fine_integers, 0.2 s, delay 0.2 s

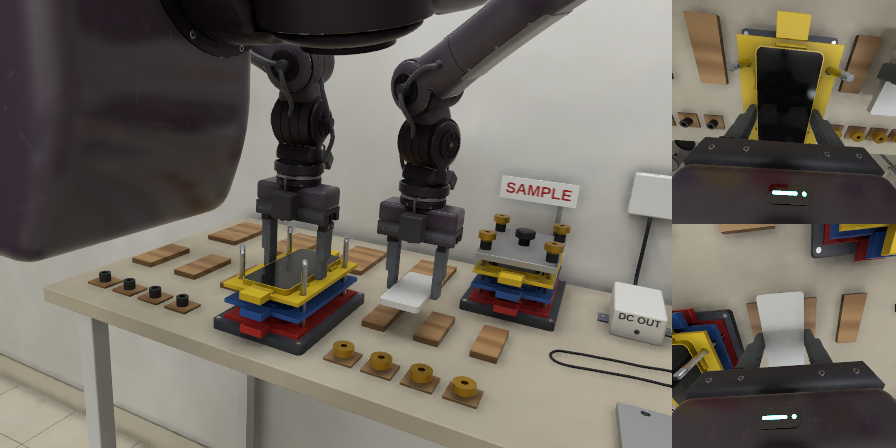R 495 -156 63, 0 0 -100, 1 -100 0, 55. L 427 5 80, 0 0 -100, 1 -100 0, 76. Base. Camera -201 -371 354, 86 43 -28, 46 -89 6
49484,-15605,6307,31410,82,26,5513,42674,508,7996,-31368,-93,38,7554,0,0,0

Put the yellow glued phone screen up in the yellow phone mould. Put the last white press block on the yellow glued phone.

49467,-15609,6343,31409,75,42,4515,42698,474,7993,-31389,-89,16,8654,18,1,1
